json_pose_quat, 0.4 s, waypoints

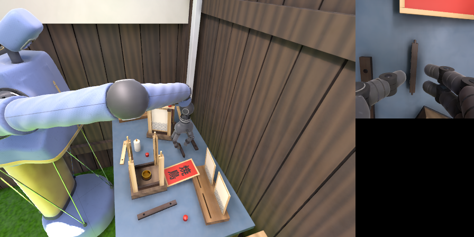R 805 10 845, -4 -2 -100, -96 -29 4, 28, tips 0 -26 176, 15 25 179, -15 25 178. Base. Camera 735 -776 1626, 4 80 -60, 100 -1 5
{"arm": {"position": [0.805, 0.010, 0.845], "rotation": [0.019, 0.802, -0.597, -0.012], "gripper": 0.028, "thumb": [0.000, -0.026, 0.176], "index": [0.015, 0.025, 0.179], "middle": [-0.015, 0.025, 0.178]}, "base": [0.000, 0.000, 0.000]}

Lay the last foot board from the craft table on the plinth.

{"arm": {"position": [0.806, 0.009, 0.806], "rotation": [0.012, 0.802, -0.597, -0.010]}}
